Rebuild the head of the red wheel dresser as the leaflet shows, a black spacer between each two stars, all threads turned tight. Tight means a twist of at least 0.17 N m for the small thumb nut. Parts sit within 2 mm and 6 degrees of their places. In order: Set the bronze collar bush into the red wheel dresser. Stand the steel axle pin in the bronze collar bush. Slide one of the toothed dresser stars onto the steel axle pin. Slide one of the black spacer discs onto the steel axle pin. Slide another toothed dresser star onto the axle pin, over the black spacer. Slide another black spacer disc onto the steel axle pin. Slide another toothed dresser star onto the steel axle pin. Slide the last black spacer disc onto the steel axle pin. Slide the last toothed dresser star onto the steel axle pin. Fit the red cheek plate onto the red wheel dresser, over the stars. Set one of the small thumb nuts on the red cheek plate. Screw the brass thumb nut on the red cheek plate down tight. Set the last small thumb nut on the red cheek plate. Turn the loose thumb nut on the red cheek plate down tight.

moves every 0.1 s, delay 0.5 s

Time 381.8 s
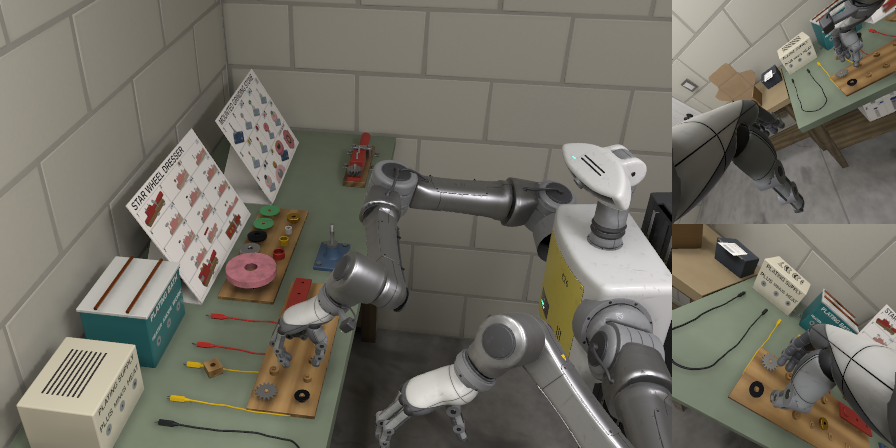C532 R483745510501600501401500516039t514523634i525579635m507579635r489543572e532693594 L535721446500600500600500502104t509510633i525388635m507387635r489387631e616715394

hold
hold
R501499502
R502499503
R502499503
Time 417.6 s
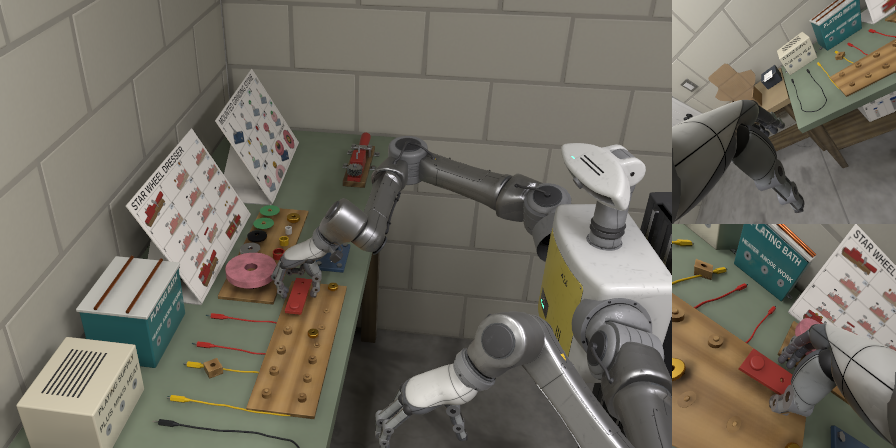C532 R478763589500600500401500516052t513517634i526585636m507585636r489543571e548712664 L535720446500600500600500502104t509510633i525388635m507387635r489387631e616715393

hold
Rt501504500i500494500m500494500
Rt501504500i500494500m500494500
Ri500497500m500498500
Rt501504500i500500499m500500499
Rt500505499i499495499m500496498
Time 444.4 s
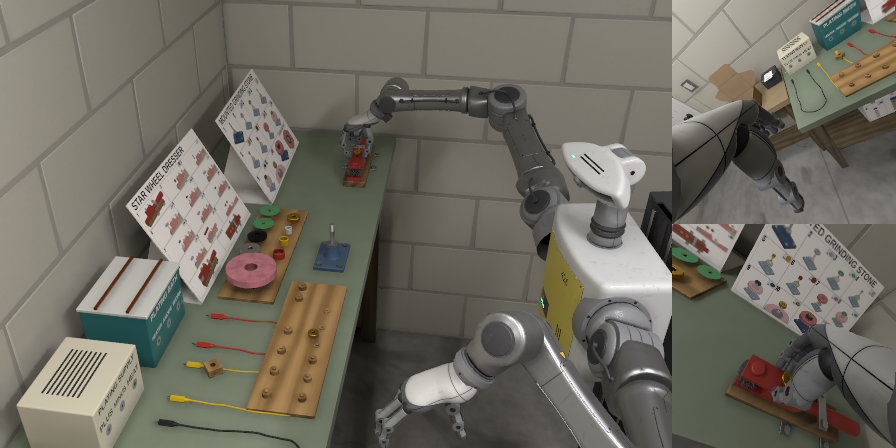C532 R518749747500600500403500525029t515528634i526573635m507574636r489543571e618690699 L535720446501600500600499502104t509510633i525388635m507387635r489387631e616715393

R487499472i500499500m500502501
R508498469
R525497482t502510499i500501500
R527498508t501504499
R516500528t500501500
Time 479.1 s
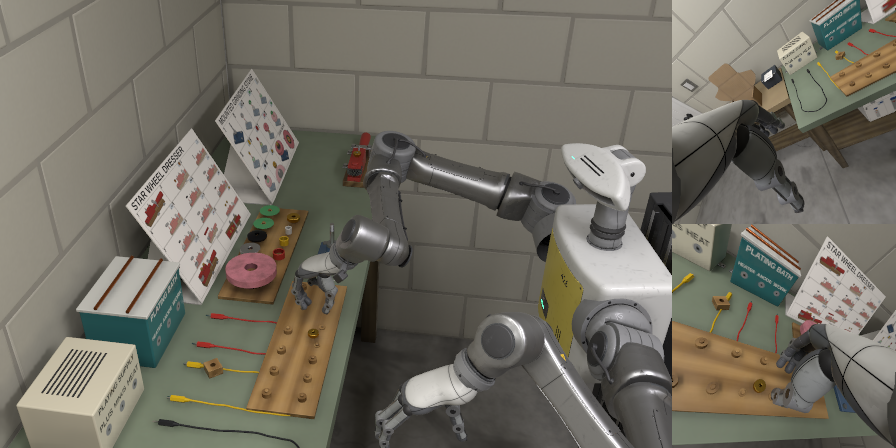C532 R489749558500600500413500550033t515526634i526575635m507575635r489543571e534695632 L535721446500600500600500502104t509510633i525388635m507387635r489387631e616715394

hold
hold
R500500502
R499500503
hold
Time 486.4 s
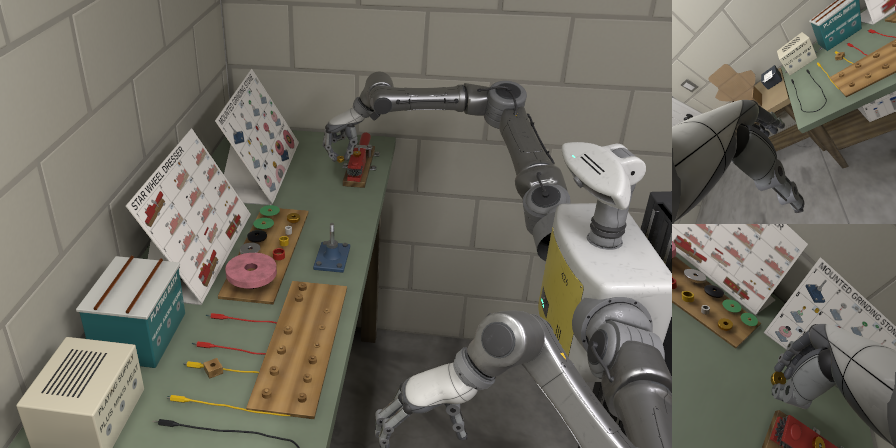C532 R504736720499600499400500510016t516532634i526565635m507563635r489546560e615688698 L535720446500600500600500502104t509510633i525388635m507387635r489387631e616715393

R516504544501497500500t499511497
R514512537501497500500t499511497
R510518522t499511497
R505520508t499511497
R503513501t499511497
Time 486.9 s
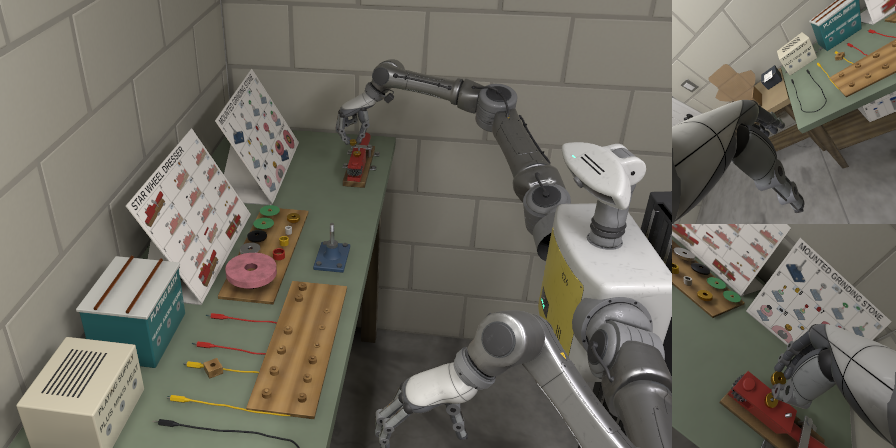C532 R514736749499600499400499502016t516532634i526565635m507563635r489546560e609690698 L535720446500600500600500502104t509510633i525388635m507387635r489387631e616715393

Rt499511497
Rt498511497
Rt498511497
Rt498511497
Rt498511497
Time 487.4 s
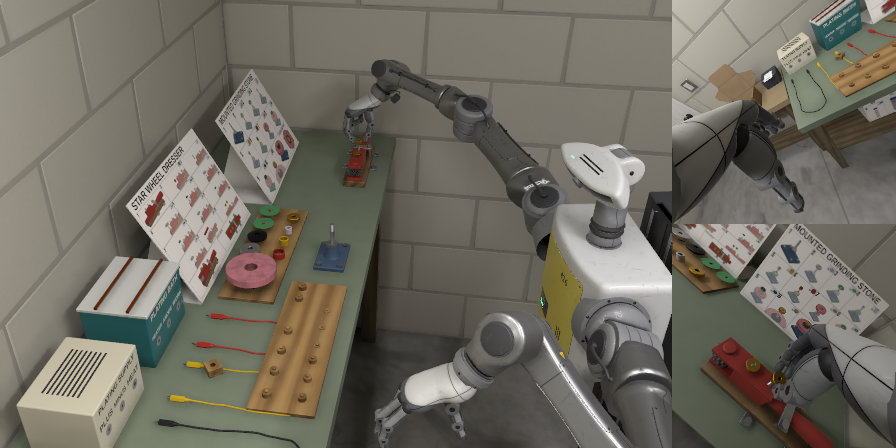C532 R519744762499600499400499499016t515532634i526565635m507563635r489546560e594697695 L535720446500600500600500502104t509510633i525388635m507387635r489387631e616715393

R501499499t498511497
R501501499t498511497
R500503499t498511497
R500503499t498511497
R501503499t498511497i499495499
R501503499t498511497
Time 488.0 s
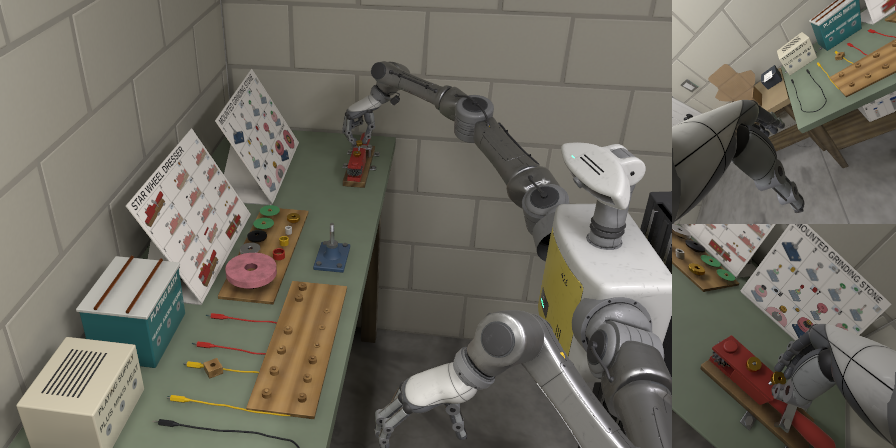C532 R518744762500600499400500499016t515532634i526565635m507563635r489546560e594697696 L535720446500600500600500502104t509510633i525388635m507387635r489387631e616715393

Rt498511497
Rt498511497
Rt498511497
R501499499t498511497i499494498
R501496499t498511497
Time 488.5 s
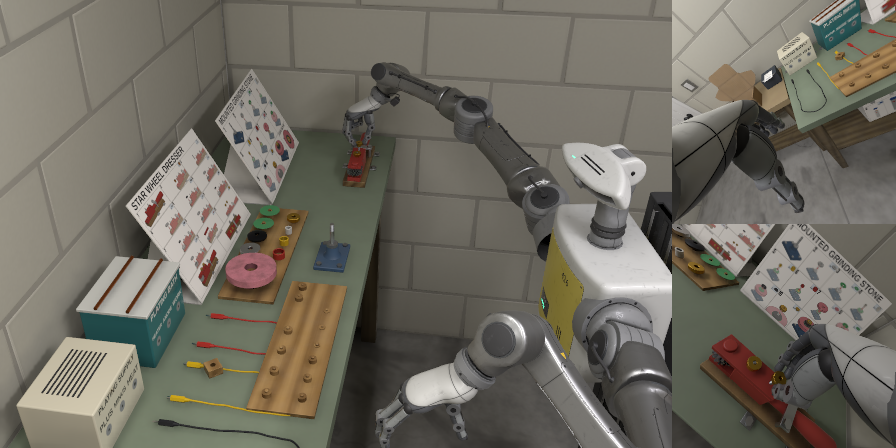C532 R518745762499600500400499499016t515532634i526565635m507563635r489546560e594698696 L535720446500600500600500502104t509510633i525388635m507387635r489387631e616715393

R501494499t498511497
R501493499t498511497
R501494499t498511497
Rt498511497
Rt498511497
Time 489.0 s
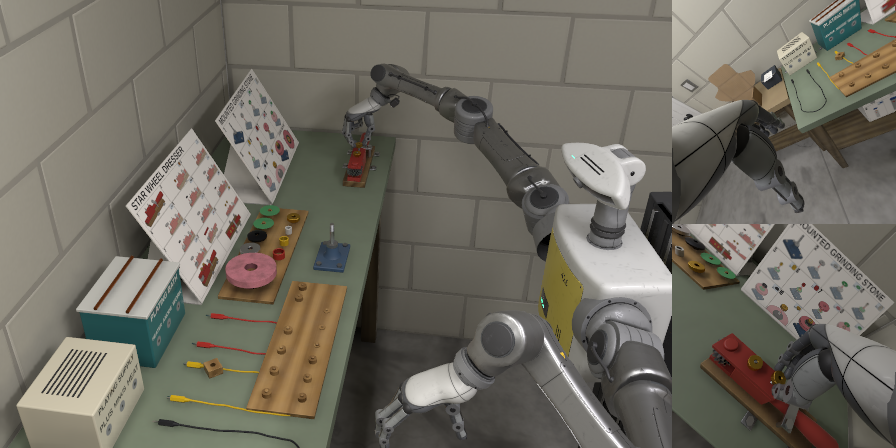C532 R518746762500600499400500499016t516532634i526566636m507563635r489546560e594698696 L535720446500600500600500502104t509510633i525388635m507387635r489387631e616715393

Rt498511497
Rt497511497
Rt497511497
Rt497511497
R502498499501500500500t497511497
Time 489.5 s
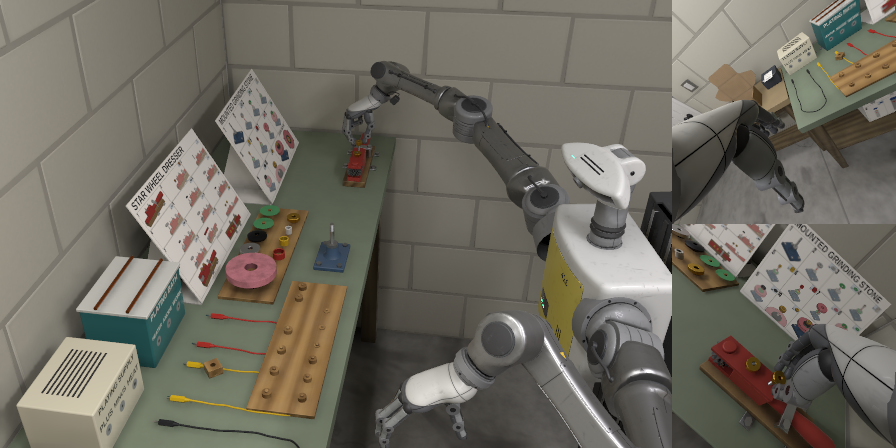C532 R518744762500600499400500499016t516532634i526566636m507563635r489546560e594698695 L535720446500600500600500502104t509510633i525388635m507387635r489387631e616715393

R502499499502500501500t497511497m500497499
R502499498502500502500t497511497
R502499498502500502500t497511497
R502499498502500501500t497511497
R502500498502500501500t497511497
R502500498502500502500t497511497
R502500498t497511497
R502501498501500501500t497511497
R501503498t497511497
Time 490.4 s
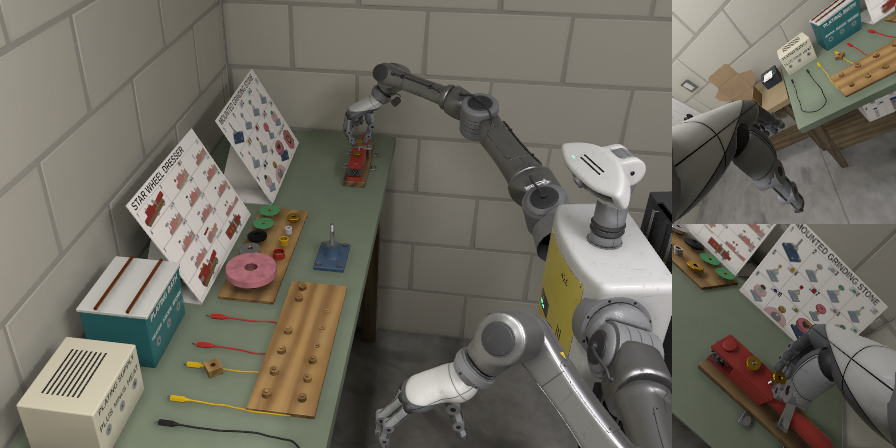C532 R518744762498600502400498499016t516532634i526566636m507563635r489546560e599696697 L535720446500600500600500502104t509510633i525388635m507387635r489387631e616715393

Rt497511497
Rt497511497
Rt497511497
R501498499t497511497
Rt497511497
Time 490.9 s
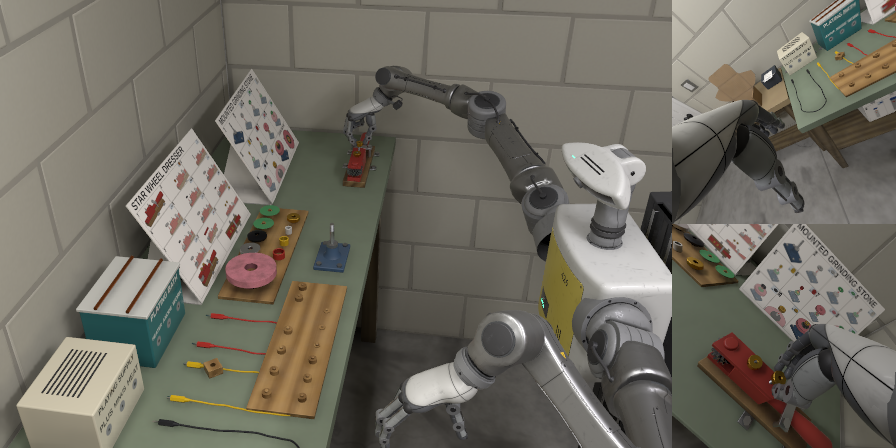C532 R519745762496600505400496499016t516532634i526566636m507563635r489546560e603695698 L535720446500600500600500502104t509510633i525388635m507387635r489387631e616715393

R501501499t497511497
R501505499t497511497
R501504499500502500500t497511497
R501501500500506500500t497510497
R501500500500511500500t497510497
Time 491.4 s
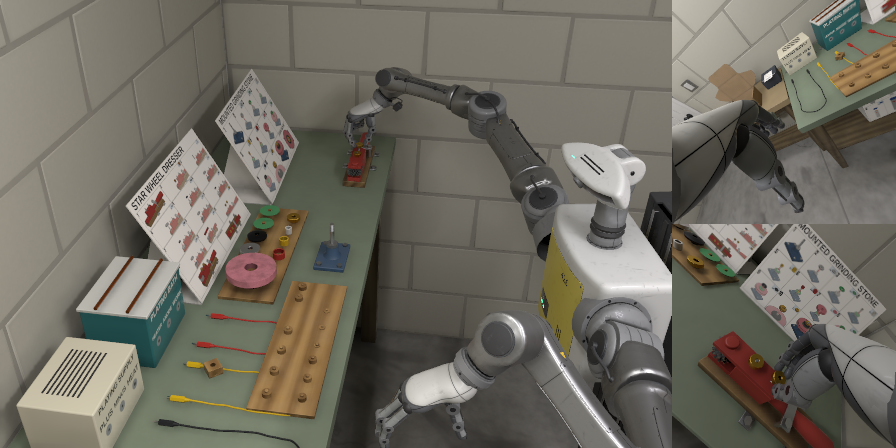C532 R519746762496600505400496499016t516532634i526566636m507563635r489546560e604695698 L535720446500600500600500502104t509510633i525388635m507387635r489387631e616715393

R501500500500514500500t497511497
R501500500501516500500t496510497
R501500500501517500500t496510497
R501500500500518500500t496510497
R501500500500518500500t496510497
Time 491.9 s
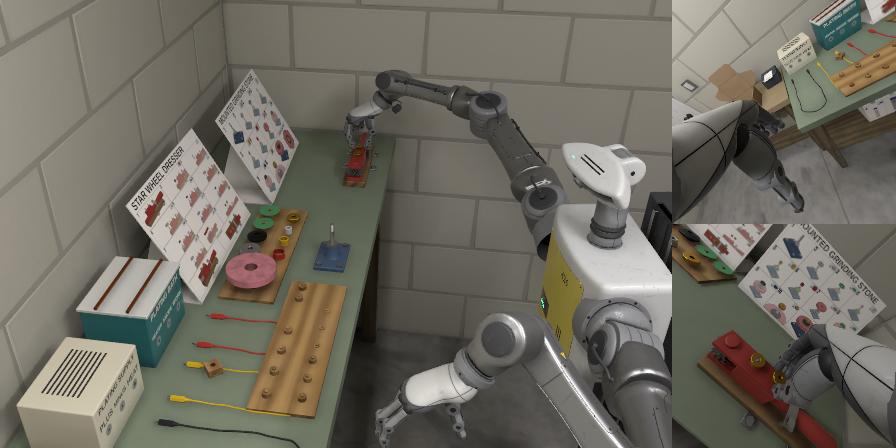C532 R519748762496600505400496503016t516532634i526566636m507563635r489546560e605695698 L535720446500600500600500502104t509510633i525388635m507387635r489387631e616715393

R501500500500517500500t496511497
R501500500501515501500t496511497
R501500500501512501500t496511497
R501500500500509500500t497509497i499495498m500498499
R500500500500505500500t499504499i500498499m500499500
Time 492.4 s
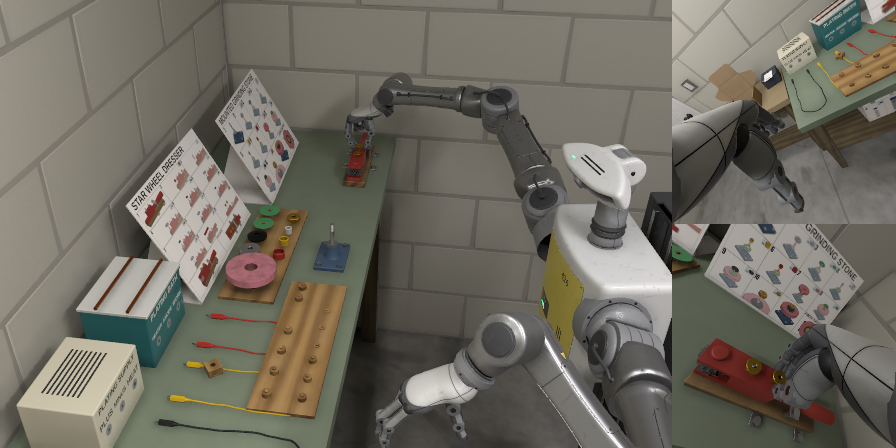C532 R519748762498600506405496532016t516532634i526566635m507563635r489546560e613692699 L535720446500600500600500502104t509510633i525388635m507387635r489387631e616715393

Rt500499500i500501500m500501500
hold
R501499500
Rt500499500i500501500m500502500
Rt500498500i500503500m500503500
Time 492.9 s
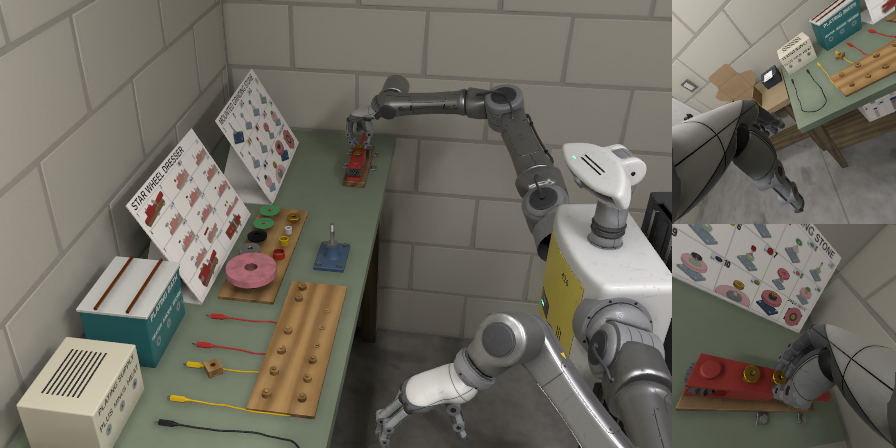C532 R519748762499600506416496555016t516532634i526566635m507563635r489546560e615691699 L535720446500600500600500502104t509510633i525388635m507387635r489387631e616715393

Rt499496500i500505500m500504500
Ri500504500
Rt500499500i500504500m500504500r500499503
Rt500501500i500502500m500505500r500499506
R501499499499500500500t500502500r500499506
R501500498496500499500t500502500r500499506
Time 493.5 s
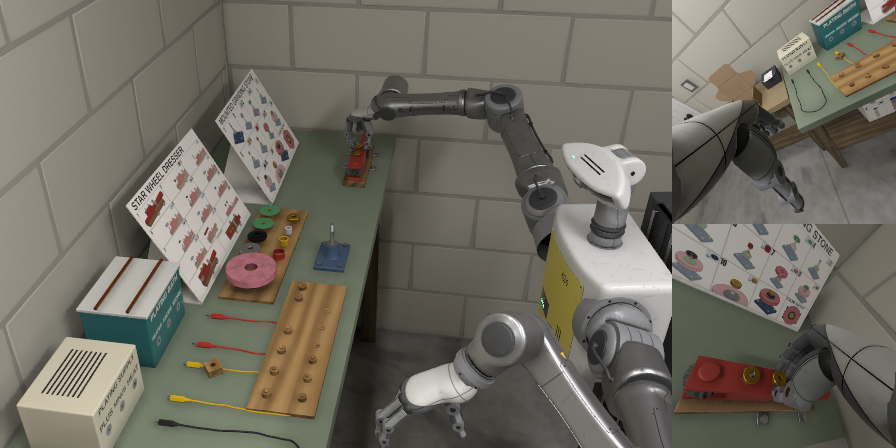C532 R519748762499600507417496556022t515529634i526568635m507566635r489546560e615691699 L535720446500600500600500502104t509510633i525388635m507387635r489387631e616715394

R501500498495500499500m500501500r500499505
R501500498496500500500r500499504
hold
R502498499499500500500
hold
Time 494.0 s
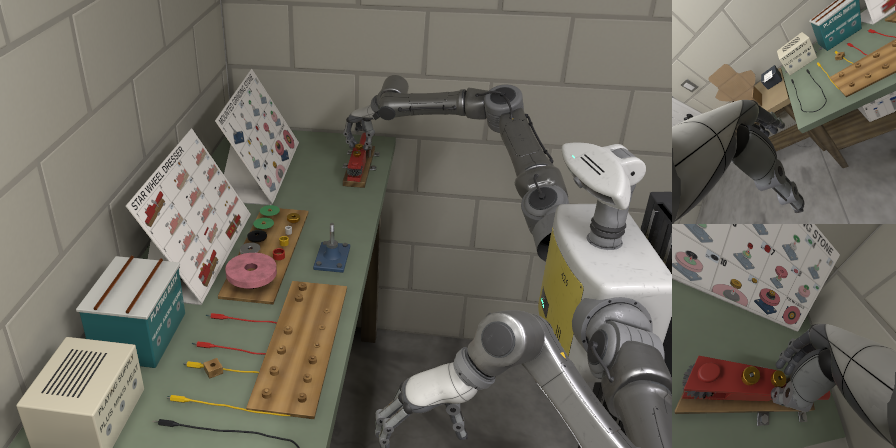C532 R519748762500600505417497556029t515528634i526573635m507572635r489545566e615691699 L535720446500600500600500502104t509510633i525388635m507387635r489387631e616715393

hold
hold
hold
hold
R502498498
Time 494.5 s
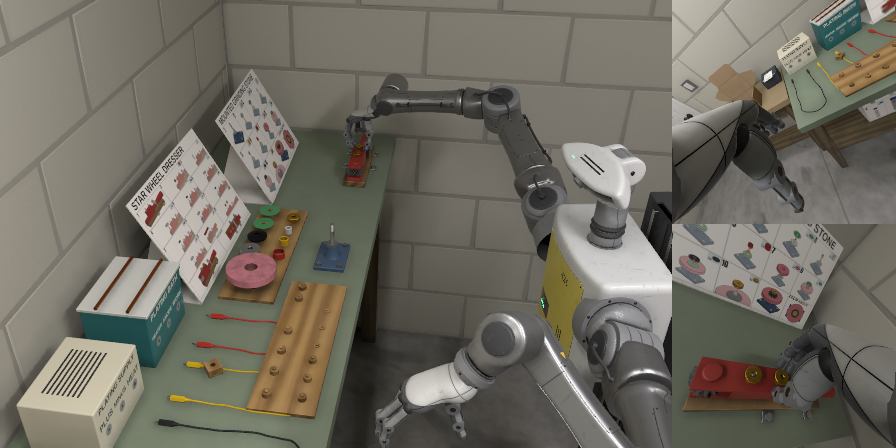C532 R519748762500600500417500556028t515528634i526573635m507572635r489544571e613692699 L535720446500600500600500502104t509510633i525388635m507387635r489387631e616715393

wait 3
R498499494
R496500489
R501499485
R510499486
R519498503
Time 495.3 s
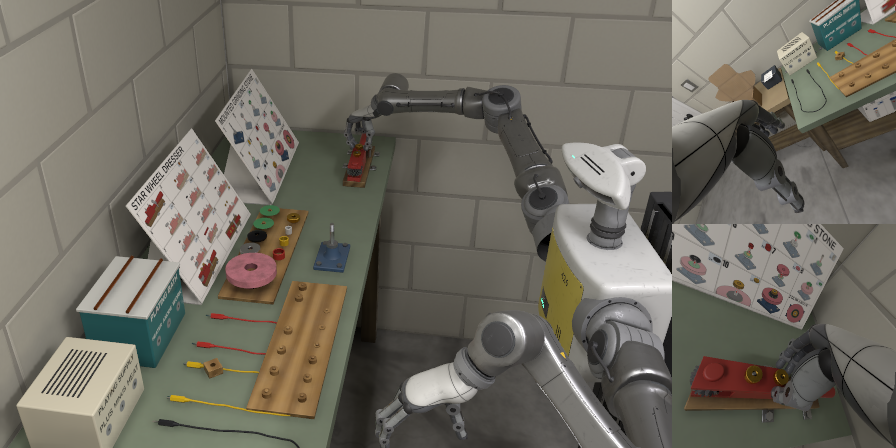C532 R519748761500600500417500556028t515528634i526573635m507572635r489544571e614692699 L535720446500600500600500502104t509510633i525388635m507387635r489387631e616715393

R521499522
R505499530m498487497
R486499524i497493499m499488497
R474500499m500498500
R477500477m500502501
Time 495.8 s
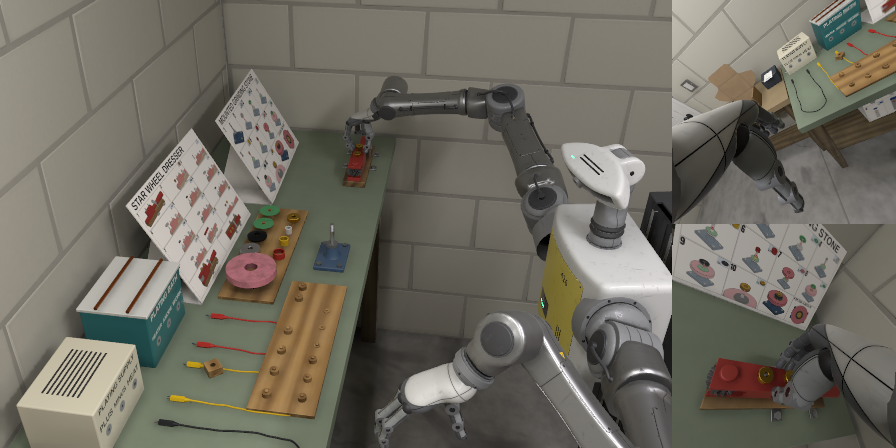C532 R519749756500600500417500556031t515529634i526573635m507579637r489544571e617690699 L534720446501600500600499502104t509510633i525388635m507387635r489387631e616715394

R498497470i501500500
R519497476t502510499i501501500
R529498500t501503500
R525499521m500497499
R505501530t500499500m499488497
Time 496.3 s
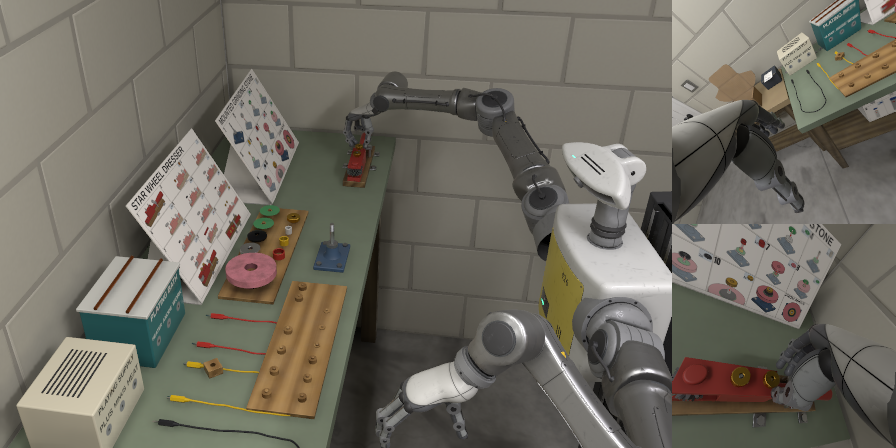C532 R518749765501600499417501556030t514525634i525572635m507569634r489544571e609694699 L535720447500600500600500502104t509510633i525388635m507387635r489387631e616715394

R486500524m500490497
R475500499i498495499m500498499
R478499477i499499500m500501500
R498497470m500502501
R518497476t502509499
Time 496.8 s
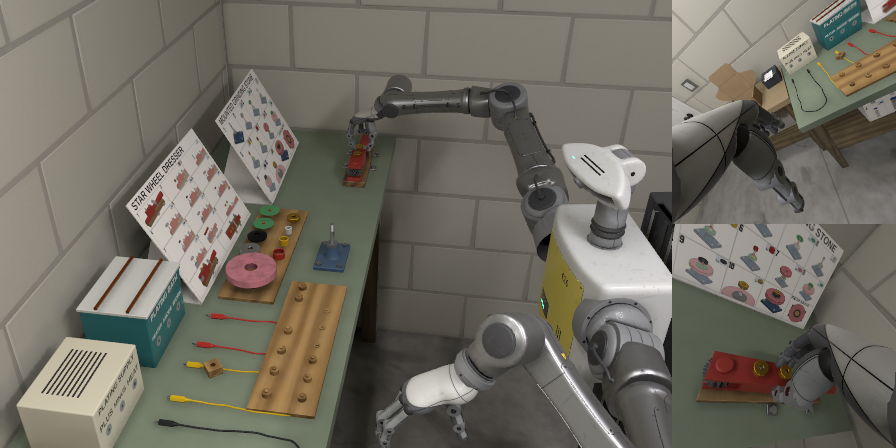C532 R522748760500600500417500555033t515529634i528578636m507580637r489544571e618690699 L535721446500600500600500502104t509510633i525388635m507387635r489387631e617715393

R529498500t501503500
R525499521
R505501529m499489497
R486500524m499490497
R475499500i499495499m500498499e471508498
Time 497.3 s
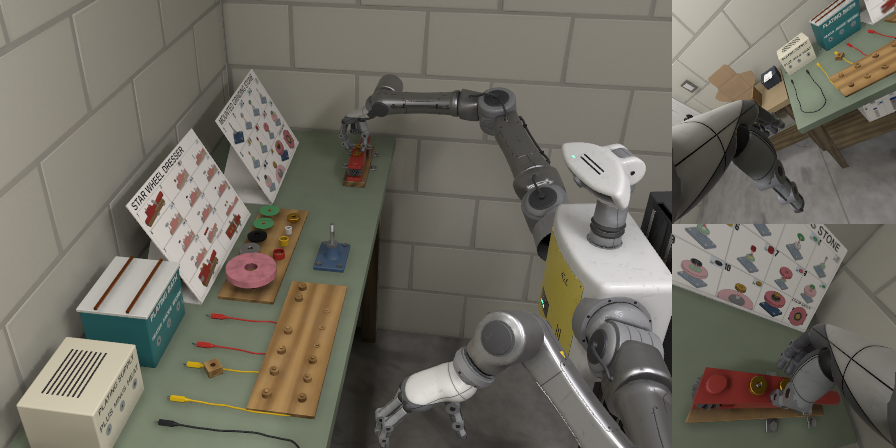C532 R516749759501600500417500556030t515526634i525573635m507572635r489544571e612693699 L535720446500600500600500502104t509510633i525388635m507387635r489387631e616715394

R478499477i500499500
R497497469m500502501
R518498476t502509499
R529499500t501503500
R525499521t500501500
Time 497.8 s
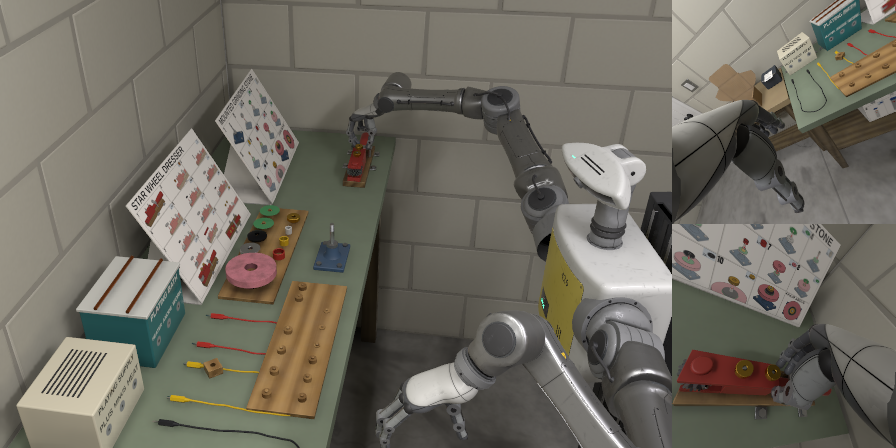C532 R520749766500600499417500556028t515529634i525573636m507572635r489544571e611694699 L535720446500600500600500502104t509510633i525388635m507387635r489387631e616715393

R506500530t500499500m499489498
R486500524m500490497
R475500500i499495499m500498499
R478499478i500499500
R498497469m500502501
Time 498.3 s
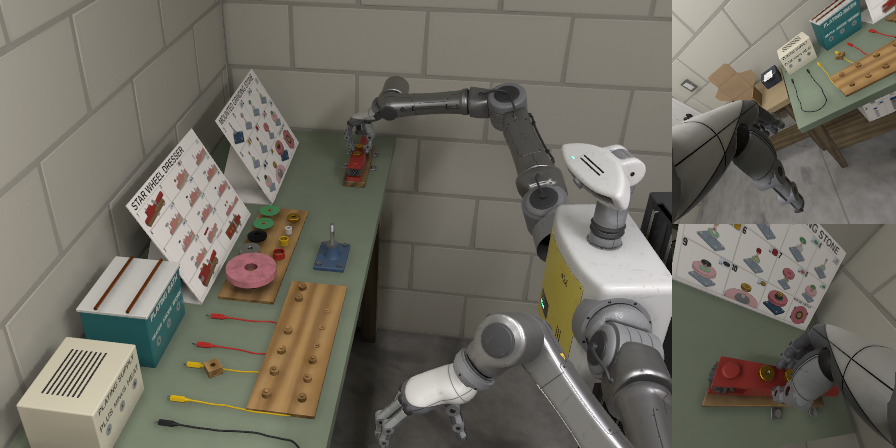C532 R520748757500600501417500555032t515529634i525572636m508582637r489544571e618690699 L535721446501600500600499502104t509510633i525388635m507387635r489387631e617715393

R518497475t502509499
R529498499
R525500522t500501500
R505501530m498488497
R486500524m499489497
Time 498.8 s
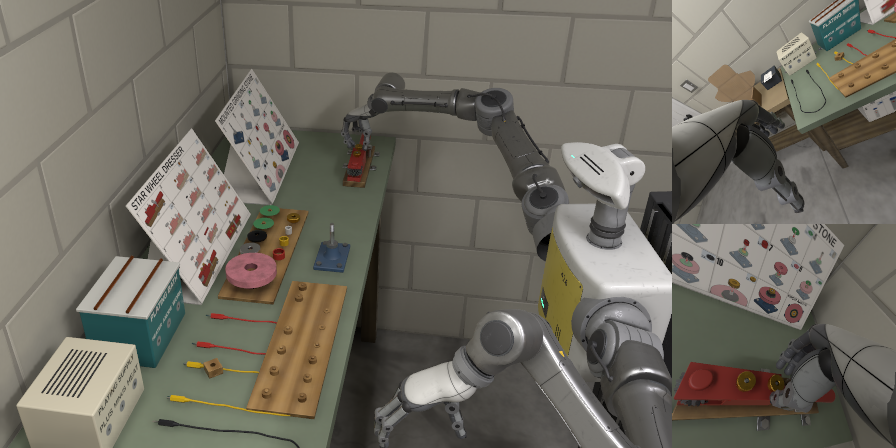C532 R516749762501600499417501556035t514521635i525572635m507572635r489544571e610693699 L534720447500600500600500502104t509510633i525388635m507387635r489387631e616715394

R475499500i499495499m500498499
R478498478i500499499
R498497469
R518498475t502509499i500501500m500501501
R529499500t501503499
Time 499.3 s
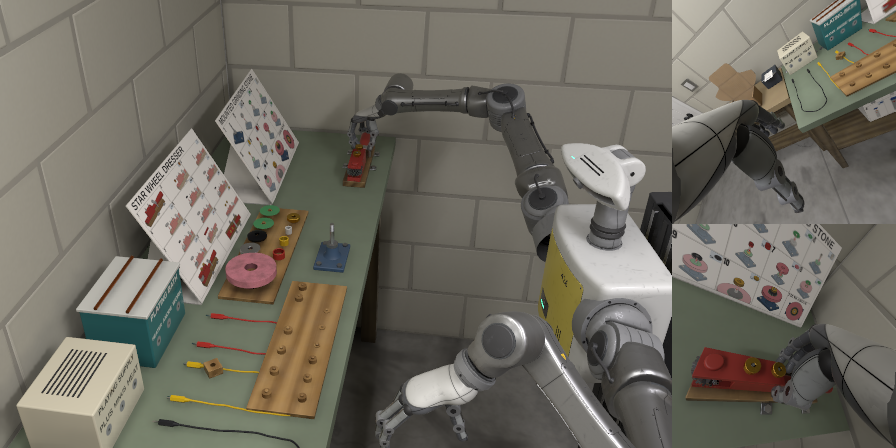C532 R522749763500600500417500555030t515529634i527576636m507574636r489544571e615691699 L535721446500600500600500502104t509510633i525388635m507387635r489387631e617715393

R525499522
R506501530m499489497
R486500524t500499500i498494499m499490497
R474499499i499495499m500498499e471507498
R478499477i500499500m500501500
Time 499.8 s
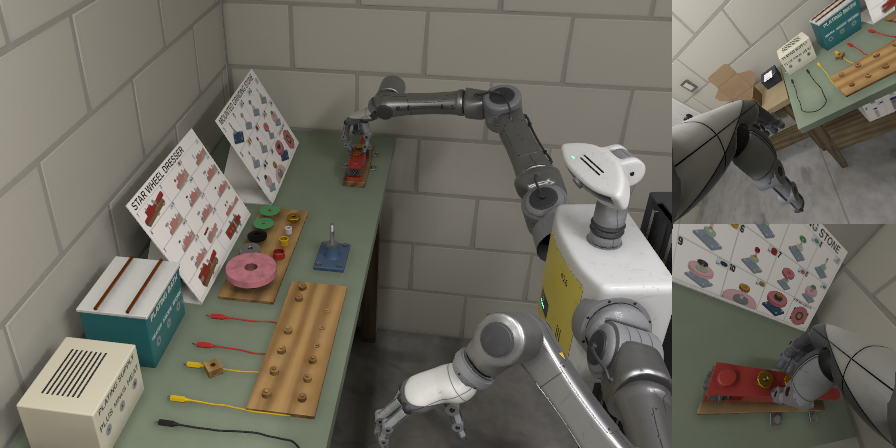C532 R518748756500600501417500556029t515528635i526572635m507575636r489544571e616691699 L534721446501600500600499502104t509510633i525388635m507387635r489387631e616715394

R498497469
R519498476t502509499
R529498500
R525499522t500501500
R505501530m498489498
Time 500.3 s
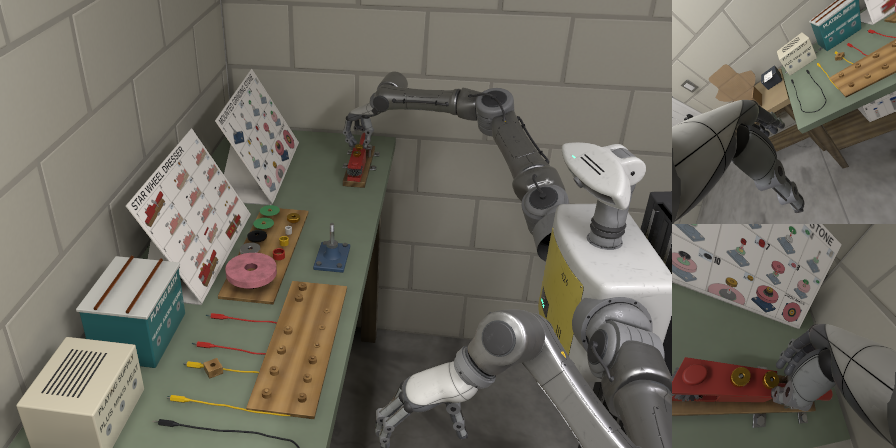C532 R518749765501600499417501556031t514525634i525572635m507571635r489544571e609693698 L535720447500600500600500502104t509510633i525388635m507387635r489387631e616715394

R486500524m499489498
R475499499i499495499m500498500
R478499477i500499500
R498497469m500502500
R518497476t502509499
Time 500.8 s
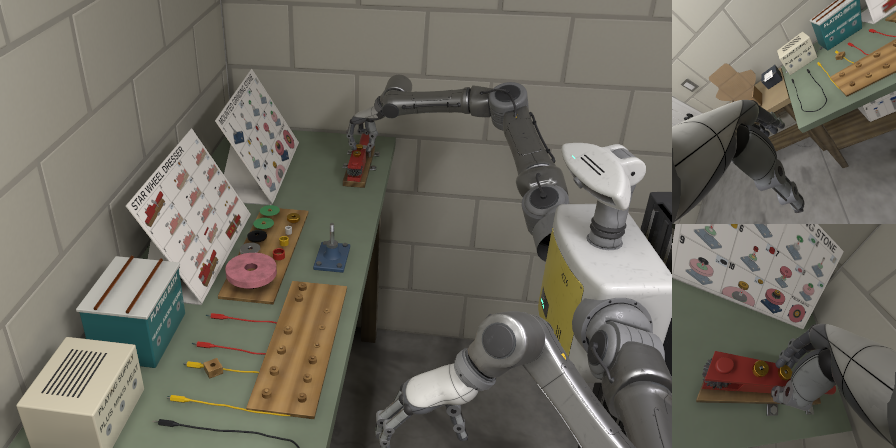C532 R522748762500600500417500555032t515529634i528580637m507576636r489544571e615691699 L535721446500600500600500502104t509510633i525388635m507387635r489387631e617715393

R529498500t501503500m500501500
R525500522t500501500
R506501530t500499500m499489498
R486500524m499489497
R475499500i498495499m500498499
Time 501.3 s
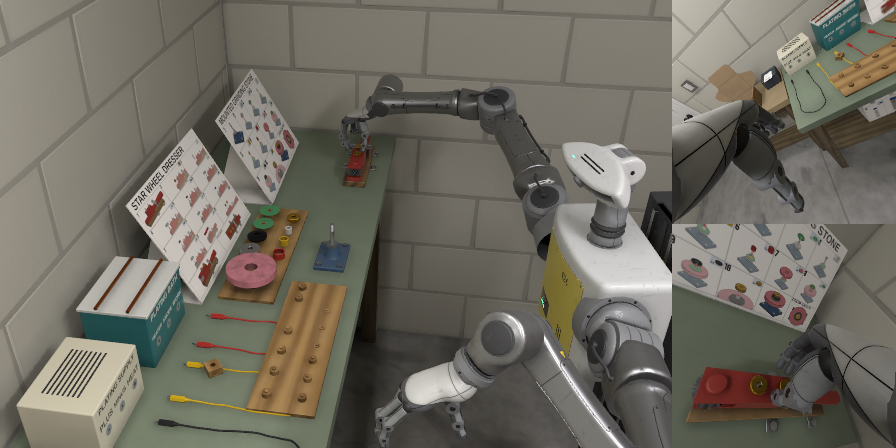C532 R516749758501600500417501556030t515526634i526572636m507572635r489544571e612692699 L535720446500600500600500502104t509510633i525388635m507387635r489387631e616715394

R478499479i499499499m500501500
R496497481
R513497494t502509499i500501500
R516499502t501507499
Rt500502500
